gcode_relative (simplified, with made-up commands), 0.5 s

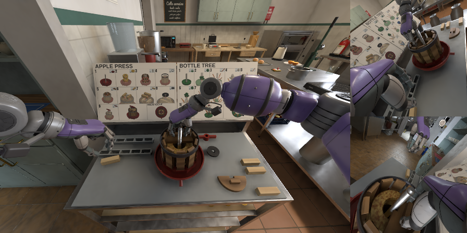R 465 -105 161, -2 1 -100, 18 98 1, 21, tips 15 22 124, 15 71 125, 6 45 62, -10 43 56. L 417 167 197, 0 0 -100, -57 82 0, 22, tips 15 -28 125, 24 -65 125, 7 -66 125, -10 -40 66. Base. Head -12 38. Camera 136 -18 518, 77 -16 -61, -21 -98 0

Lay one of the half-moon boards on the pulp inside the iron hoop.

T1 G91 G1 X0.4 Y-2.2 Z16.5 A0.0 B0.0 C0.0 S31.4
T1 M100 (thumb) -0.4 -8.8 0.2
T1 M100 (index) -0.2 8.6 0.2
T1 M100 (middle) 0.0 -2.0 7.1
T1 M100 (ring) 0.0 -1.0 5.1
T2 G91 G1 X0.0 Y0.0 Z0.0 A0.0 B0.0 C0.0 S22.4
